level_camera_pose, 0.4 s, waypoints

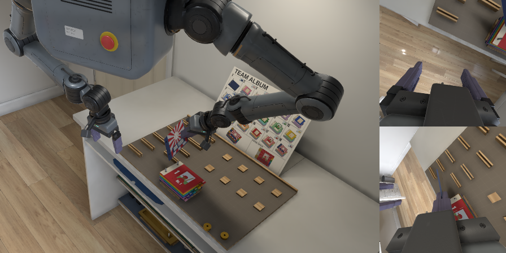R 55 862 1092, -53 75 39, 84 42 34, 2. L -217 888 1048, 9 99 14, 83 0 -56, 94. Base. Camera 1053, 5 60 80, 100 -8 0
R514715523447575539584542534002 L446722512509599514583500444094 B500500500

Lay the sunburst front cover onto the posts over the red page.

R519722509439546564563577505000
